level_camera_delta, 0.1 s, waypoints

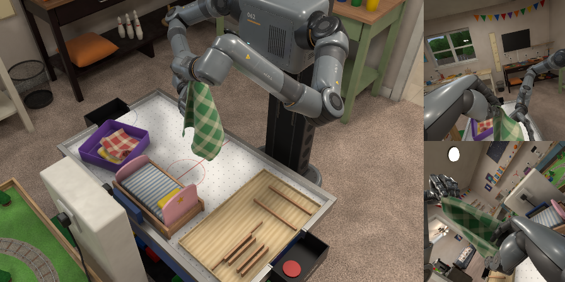R -63 827 1031, 78 -1 -63, -63 1 -78, 32, tips 17 22 123, 26 71 125, 6 71 124, -15 71 121. L -84 638 959, 4 84 54, 80 30 -52, 0, tips 14 -41 124, 24 -52 125, 6 -52 125, -13 -48 121. Base. Camera 1070, -3 69 72, 100 4 0

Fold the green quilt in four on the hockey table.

R499500500500499500501t500500500i500500500m500501500r500500500 L500500501500500500501t506473489i499518492m500508495r500499500 B500500500
